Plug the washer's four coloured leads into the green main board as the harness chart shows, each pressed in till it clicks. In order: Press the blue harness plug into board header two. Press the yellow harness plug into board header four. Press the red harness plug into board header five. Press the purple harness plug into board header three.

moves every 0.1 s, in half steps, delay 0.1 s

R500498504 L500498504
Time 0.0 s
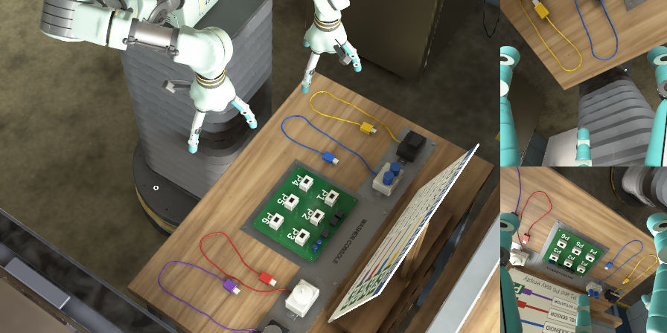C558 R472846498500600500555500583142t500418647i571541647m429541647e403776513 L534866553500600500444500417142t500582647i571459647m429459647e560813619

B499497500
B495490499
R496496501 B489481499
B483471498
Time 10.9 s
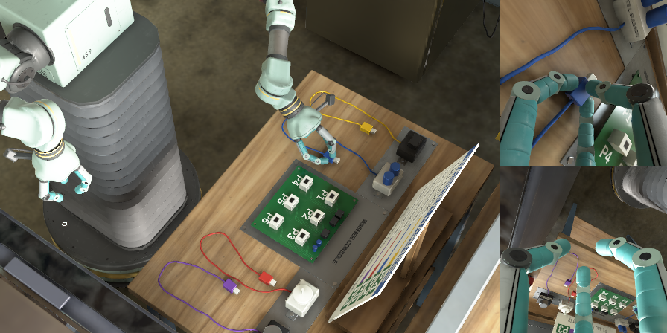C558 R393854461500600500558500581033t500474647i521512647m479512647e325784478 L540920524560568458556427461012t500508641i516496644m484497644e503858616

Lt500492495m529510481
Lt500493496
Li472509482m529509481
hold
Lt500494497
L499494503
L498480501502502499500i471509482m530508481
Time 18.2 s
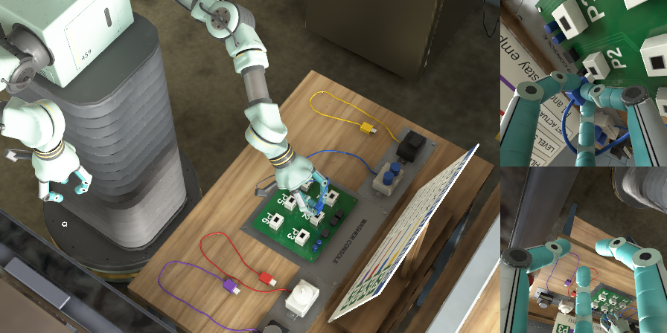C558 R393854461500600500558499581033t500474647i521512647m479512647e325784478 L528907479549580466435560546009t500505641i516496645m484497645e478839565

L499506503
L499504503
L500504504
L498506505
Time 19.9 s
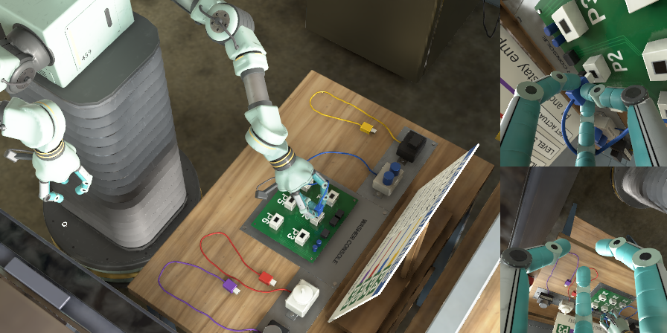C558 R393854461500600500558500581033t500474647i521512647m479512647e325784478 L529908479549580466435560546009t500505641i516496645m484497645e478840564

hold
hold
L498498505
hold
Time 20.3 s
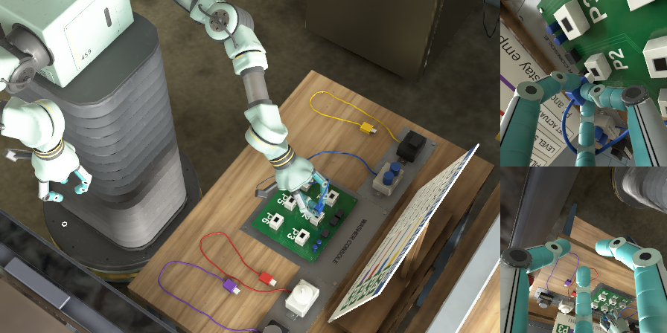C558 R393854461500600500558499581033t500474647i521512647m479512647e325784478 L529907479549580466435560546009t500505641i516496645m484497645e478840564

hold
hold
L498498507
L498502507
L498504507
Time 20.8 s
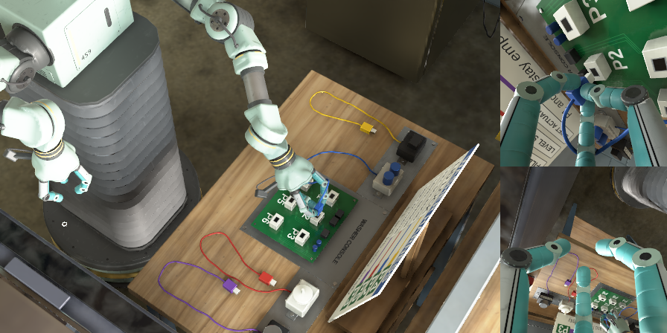C558 R393854461500600500558500581033t500474647i521512647m479512647e325784478 L528907479549580466435560546009t500505641i516496645m484497645e478840564

hold
L498504505
L498504505
L498506505
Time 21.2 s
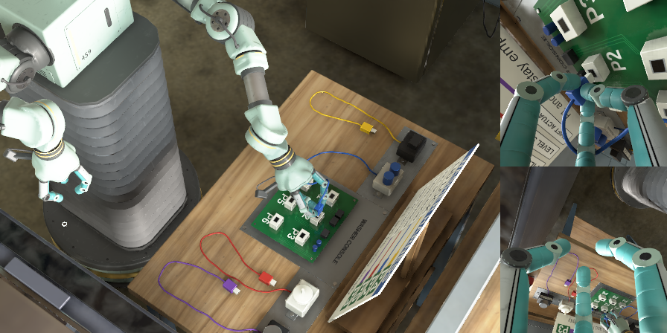C558 R393854461500600500558499581033t500474647i521512647m479512647e325784478 L529908479549580466435560546009t500505641i516496645m484497645e478840564

L498506505
L498506505
L498508505
hold
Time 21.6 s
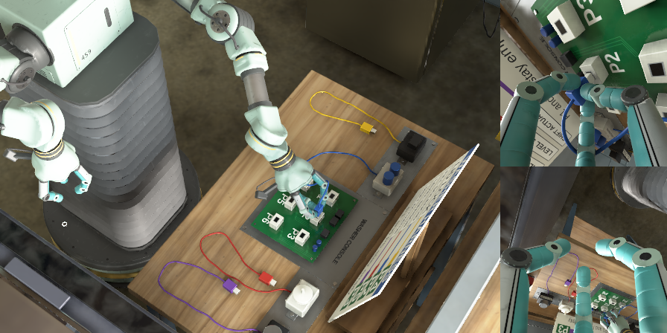C558 R393854461500600500558499581033t500474647i521512647m479512647e325784478 L528909479549580466435560546009t500504640i516496645m484497645e478841564

hold
hold
L500500504
L498492505
L500484504
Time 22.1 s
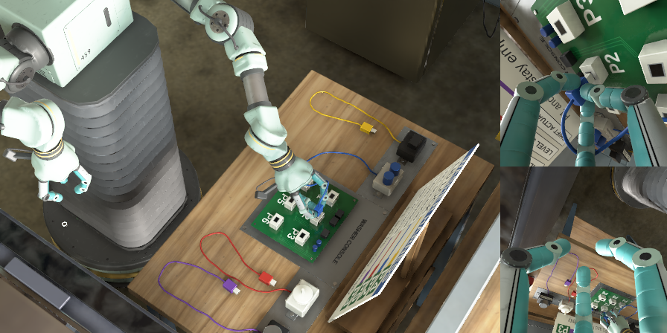C558 R393854461500600500558499581033t500474647i521512647m479512647e325784478 L528909479550580466435560546009t500504640i516496645m484496645e478841564

L498480505
L498480505
hold
hold
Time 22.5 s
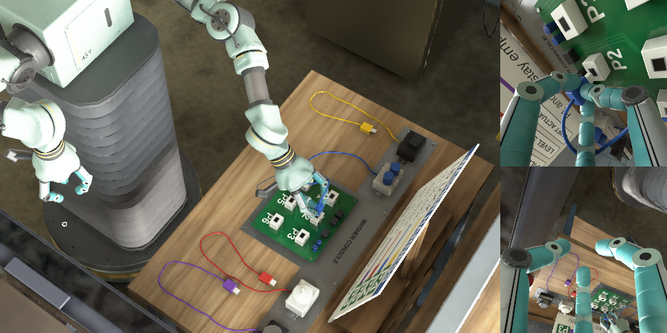C558 R393854461500600500558500581033t500474647i521512647m479512647e325784478 L529907479549580466435560546009t500505641i516496645m484497645e478840564

hold
L499498503
hold
hold
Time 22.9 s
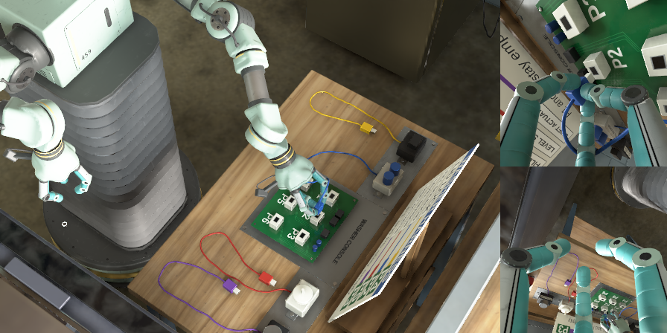C558 R393854461500600500558499581033t500474647i521512647m479512647e325784478 L529907479549580466435560546009t500505641i516496645m484497645e478839564

L498496505
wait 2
L496500506
L495504504
L495504504
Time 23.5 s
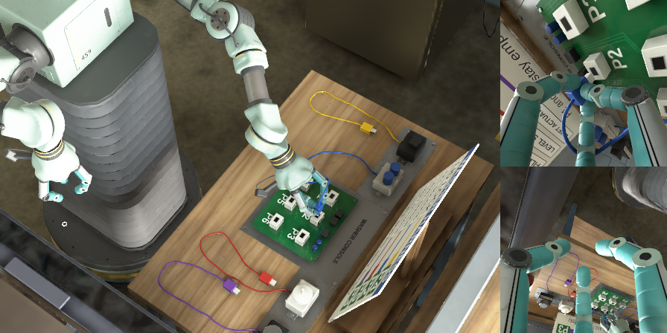C558 R393854461500600500558499581033t500474647i521512647m479512647e325784478 L528907479549580466435560546009t500505641i516496645m484497645e478839564

L495504504
L498504505
L498506505
L498506505
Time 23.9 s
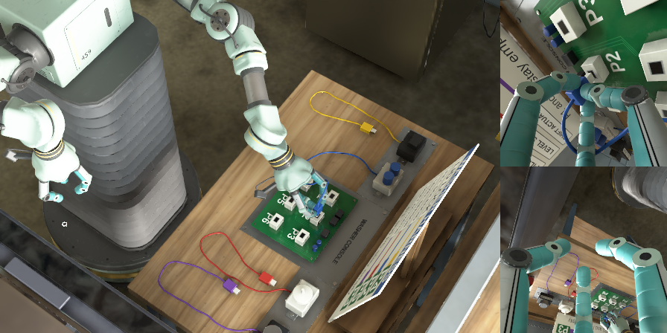C558 R393854461500600500558499581033t500474647i521512647m479512647e325784478 L528908479549580466435560546009t500505641i516496645m484497645e478840564

L498506505
L498506505
L498508505
hold
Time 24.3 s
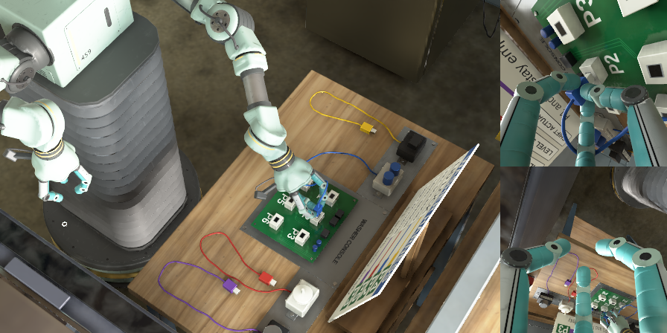C558 R393854461500600500558500581033t500474647i521512647m479512647e325784478 L528909479549580466435560546009t500504640i516496645m484497645e478841564

hold
hold
L498500505
L498492505
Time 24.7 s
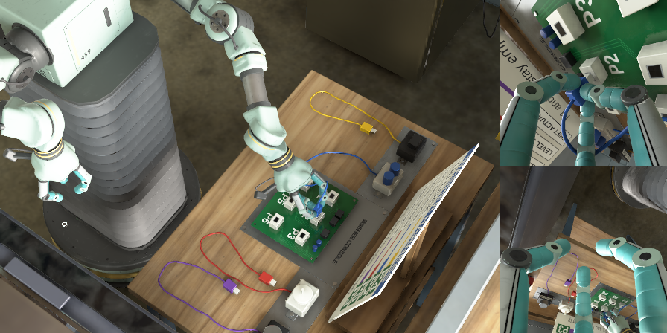C558 R393854461500600500558499581033t500474647i521512647m479512647e325784478 L528910479550580466435560546008t500504640i516496645m484497645e478841564

L498478505m531512480
L498474505
hold
Lm531512479
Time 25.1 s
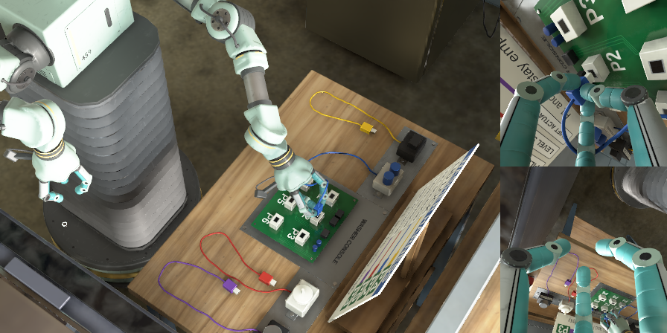C558 R393854461500600500558500581033t500474647i521512647m479512647e325784478 L528907479549580466435560546009t500504640i516496645m484497646e478840564

hold
L499496503
hold
hold
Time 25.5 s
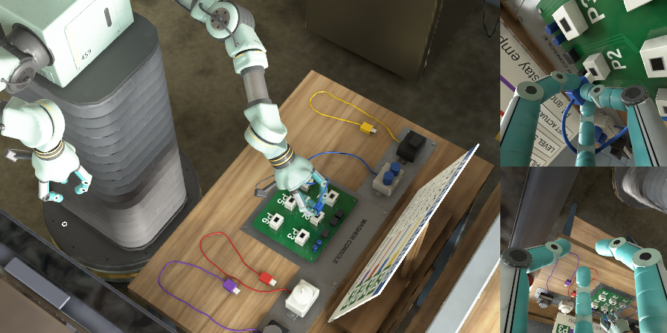C558 R393854461500600500558499581033t500474647i521512647m479512647e325784478 L528907479549580466435560546009t500504640i516496645m484497646e478839564

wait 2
L500500506
L502504506
hold
L500504506
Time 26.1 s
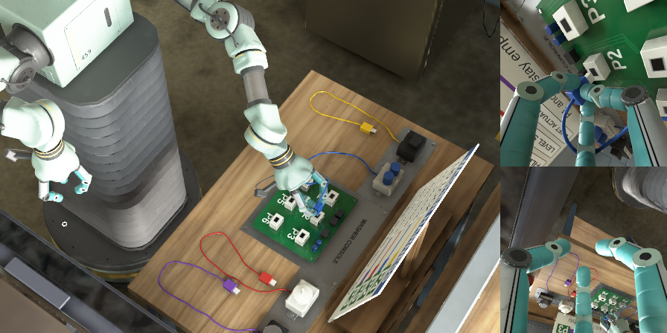C558 R393854461500600500558499581033t500474647i521512647m479512647e325784478 L528907479549580466435560546009t500504640i516496645m484497646e478840564

L498502505
L498504505
L498506505
L500506504
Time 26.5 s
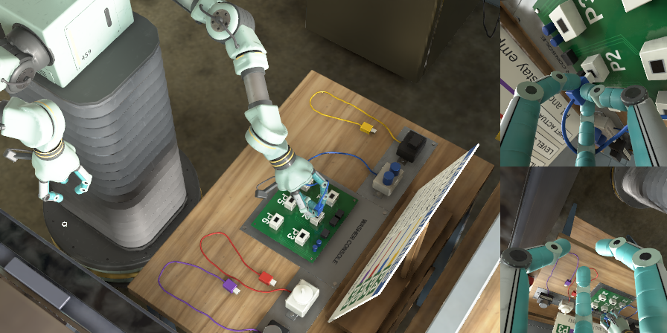C558 R393854461500600500558500581033t500474647i521512647m479512647e325784478 L529908479549580466435560546009t500504640i516496645m484497646e478840564

L500506504
L500506504
L498508505
hold
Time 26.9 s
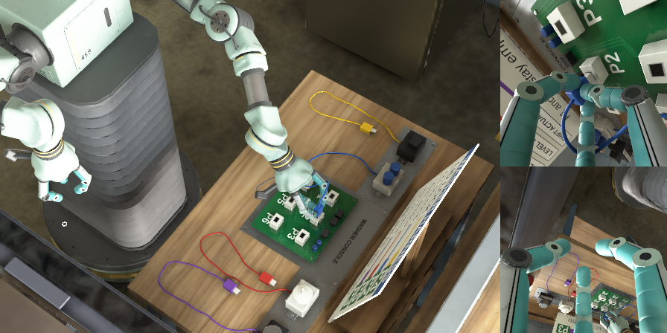C558 R393854461500600500558499581033t500474647i521512647m479512647e325784478 L528909479549580466435560546008t500504640i516496645m484497646e478841564

L500506504
hold
hold
hold
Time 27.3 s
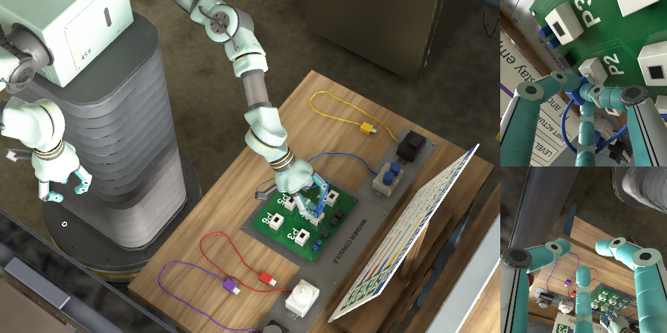C558 R393854461500600500558499581033t500474647i521512647m479512647e325784478 L528910479549580466435560546008t500504640i516496645m484497646e478842564

L500508504
L500514504
L498520505
L500524504
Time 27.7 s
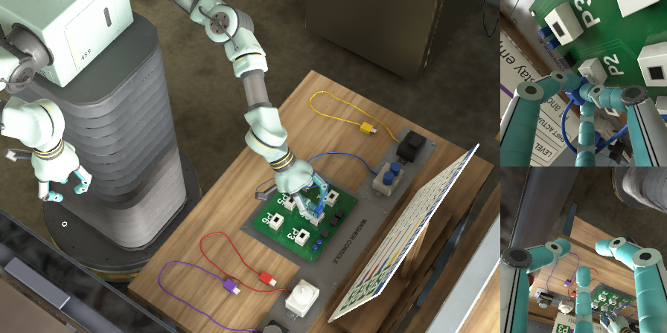C558 R393854461500600500558500581033t500474647i521512647m479512647e325784478 L528910479549580466435560546008t500504640i516496645m484497646e478842564

L500524504
L500526504
L500524504
hold
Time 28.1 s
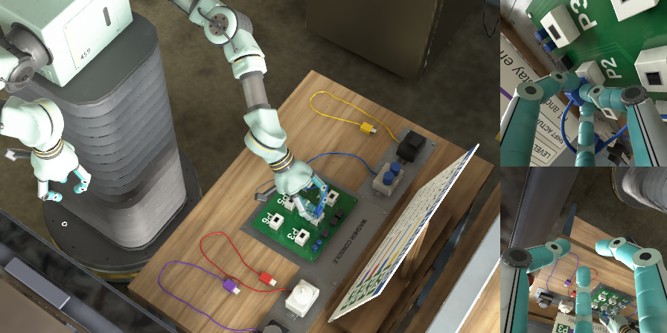C558 R393854462500600500558499581033t500474647i521512647m479512647e325784478 L528912479550580465435561546008t500503640i516496645m484496646e477844563

L502508506
L502500506
hold
L500500506
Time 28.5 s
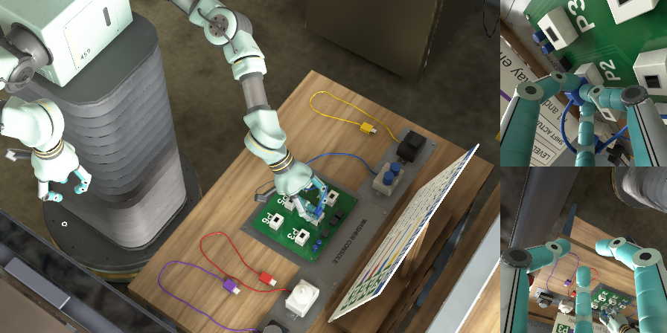C558 R393854461500600500558499581033t500474647i521512647m479512647e326784478 L528912479550580466435560546008t500504640i516496645m484496646e477844563

hold
hold
hold
L500500506t500493496i473512483m527512482
Lt500504501i485505492m515505491
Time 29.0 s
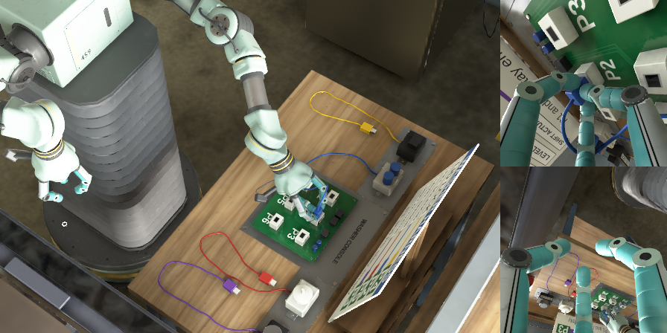C558 R393854461500600500558500581033t500474647i521512647m479512647e325784478 L528912479549580466435560546008t500504640i516496645m484497646e478843564

L500498506t500516505i501496499m499496499
L500498504t500520506i506493501m493492501
Lt500518505i507492501m493491501
L500490504t500508502i505492501m494491501
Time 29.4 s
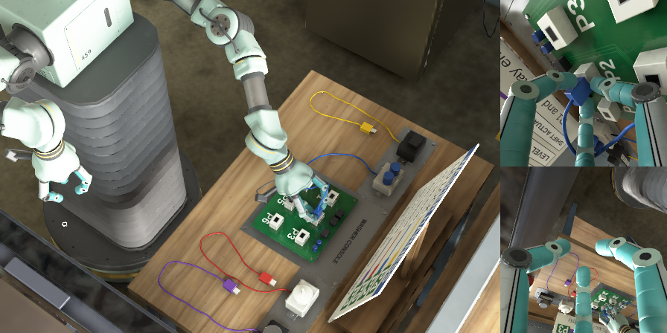C558 R393854461500600500558500581033t500474647i521512647m479512647e325784478 L529913479549580466435560546026t500521645i520492646m481492646e478843564

L495476508i502496501m496493501
L492458514i499499500
L491434527t500499500
L490418540496496501500
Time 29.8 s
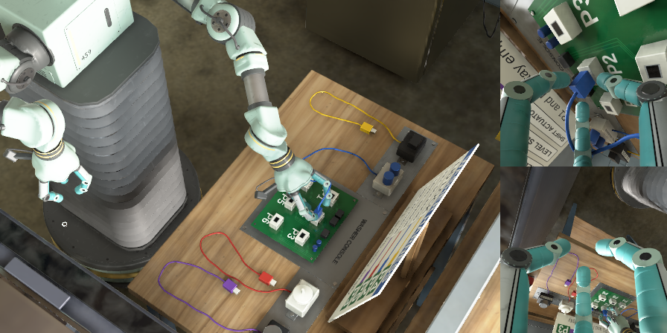C558 R393854461500600500558499581033t500474647i521512647m479512647e325784478 L528909480549580466435560546037t500526647i523487646m477485647e478841564

L497412559486480508500m500501500
L502416572474460516500
L511432584463442525500m500501500
L516446586456432530500m501502500
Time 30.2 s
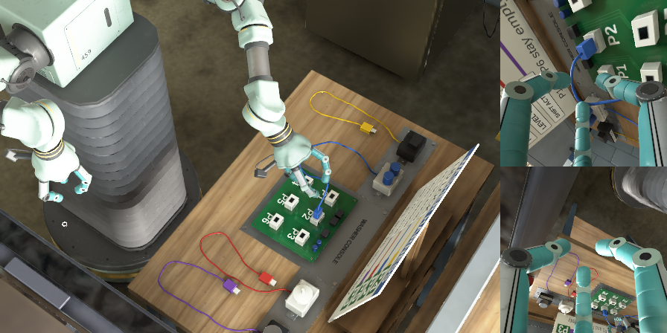C558 R393854461500600500558499581033t500474647i521512647m479512647e325784478 L528897487550579465429561536036t500525646i522488646m477485647e484826574

L520462586453426533500
L522472584451424534500m501502500
L525480581449422535500m501501500
L524488579449422535500
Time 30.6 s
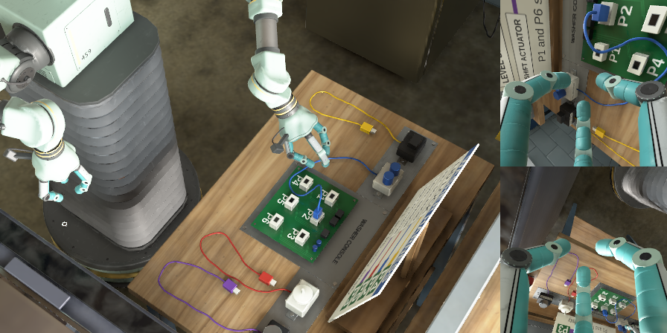C558 R393854461500600500558499581033t500474647i521512647m479512647e325784478 L531889503550579465413547481035t500525646i522488646m478487647e490819588

L526492578447422535500
L525498576447420535500
L527502575447420535500
L528506573447420535500
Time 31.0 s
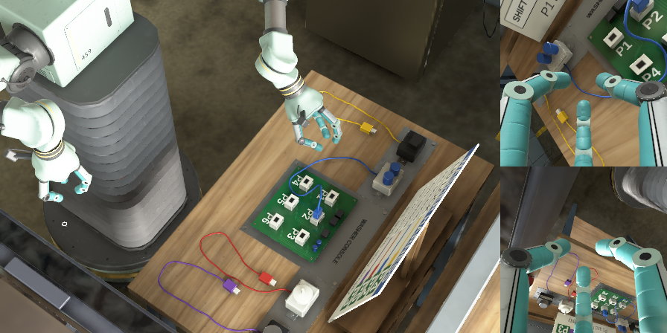C558 R393854461500600500558499581033t500474647i521512647m479512647e325784478 L536888515551578464427516434034t500525646i522488646m478488647e497820603

L530510572447420535500
L529512570445420536500
L531514569445422536500
L531518569445422534500
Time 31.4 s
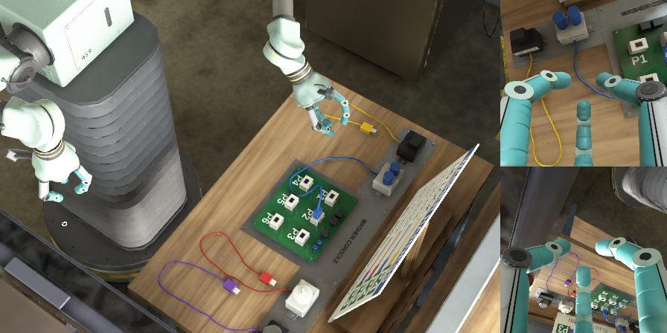C558 R393854461500600500558499581033t500474647i521512647m479512647e325784478 L541890527551577463466479408034t500525646i522488646m478488647e501825615

L532524571447424535500
L534526571447424535500
L536532570449426535500
L537536567450430532500
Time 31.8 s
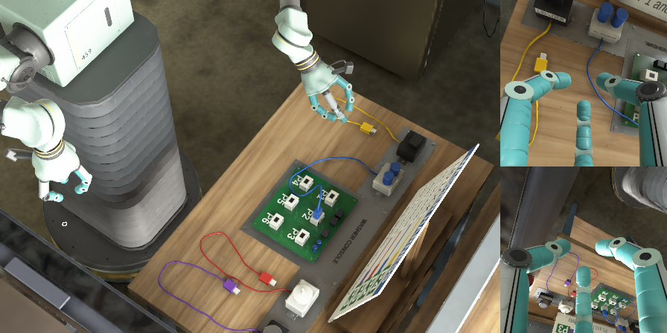C558 R393854461500600500558499581033t500474647i521512647m479512647e325784478 L546894539552577462514449415034t500525646i522488646m478488647e504834628

L535544564454436531500
L536548559457442527500
L535554551466452522500
L532558539474464516500
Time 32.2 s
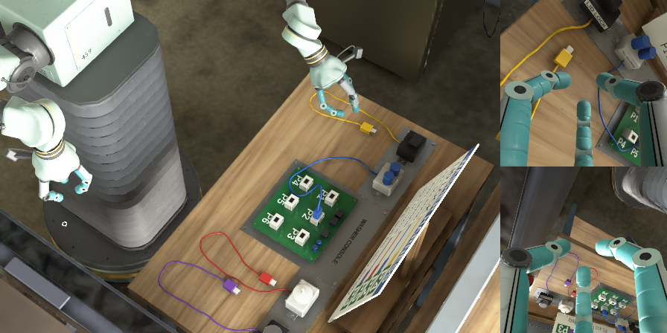C558 R393854461500600500558500581033t500474647i521512647m479512647e325784478 L553902549553576462552436444034t500525646i522488646m478488647e504845638

L526556524485480510500
L520548512
L510530505
hold
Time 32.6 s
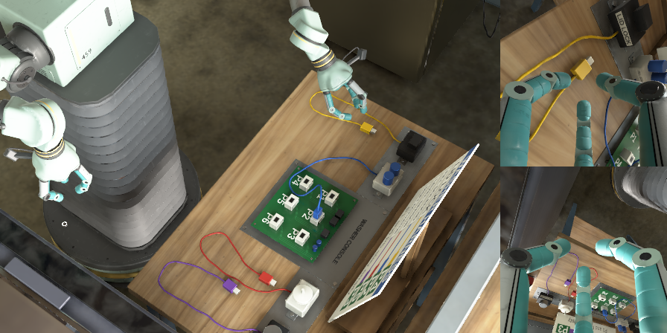C558 R393854461500600500558500581033t500474647i521512647m479512647e325784478 L557911553553576461562435457034t500525646i522488646m478488647e503853641

hold
hold
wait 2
L500498500
L499498498
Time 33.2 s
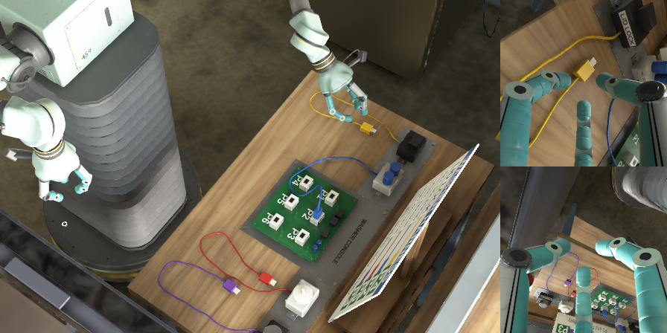C558 R393854461500600500558500581033t500474647i521512647m479512647e325784478 L558912553553576461562434456034t500525646i522488646m478488647e503854641

hold
hold
hold
L506504493498496494500
L515512488496492491500e503512473
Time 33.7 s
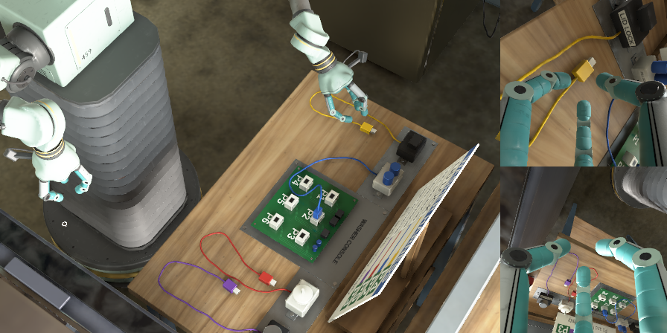C558 R393854461500600500558500581033t500474647i521512647m479512647e325784478 L558912552553576461562434456034t500525646i522488646m478488647e503854641

L521522481493490488500
L524524480492490486500
L523526482493492488500
L522524485495494491500
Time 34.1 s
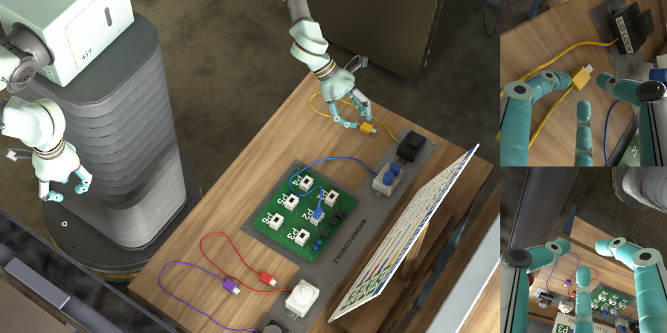C558 R393854461500600500558500581033t500474647i521512647m479512647e325784478 L561915550559571462560430461034t500525646i522488646m478488647e504857637

L518518491
L513514495
hold
hold
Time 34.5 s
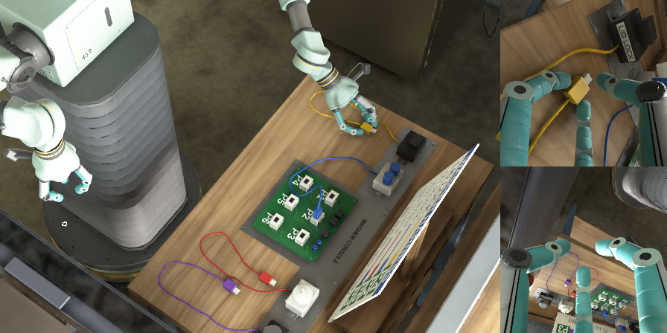C558 R393854461500600500558500581033t500474647i521512647m479512647e325784478 L565919547563568462558427464034t500525646i522488646m478488647e503861634

L498498501
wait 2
L498500501t500492500i493504500m507504500
Lt500488500i490505500m510506500
L498500501t500492500i493504500m507504500
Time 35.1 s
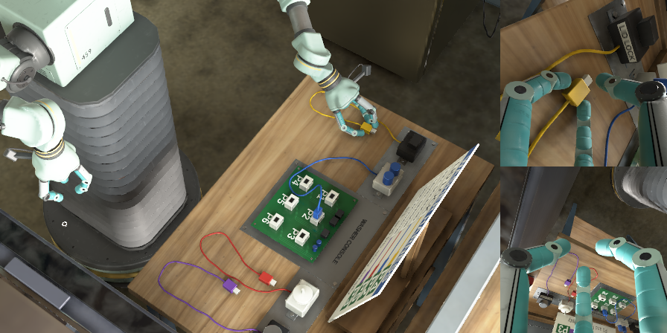C558 R393854461500600500558500581033t500474647i521512647m479512647e325784478 L565920547563568462558427465034t500524646i522488646m478488647e503861633

L498500501t500496497i493504496m508504495
Lt500491493i483509489m518509488
Lt500484489i474513481m527514480
Lt500485491i472512481m528512481
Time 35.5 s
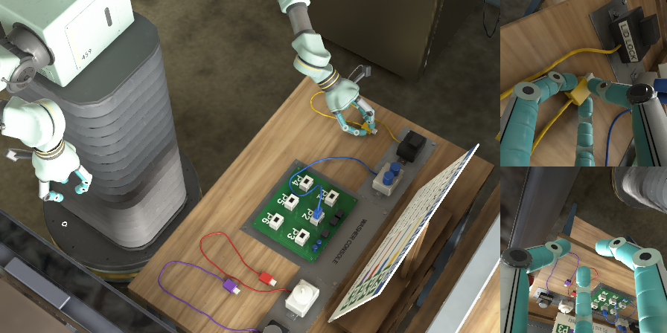C558 R393854461500600500558500581033t500474647i521512647m479512647e325784478 L565921547563568462558427464015t500512643i517494646m484495645e503861633

Lt500490495
Lt500493496
hold
Li472509482m528510481
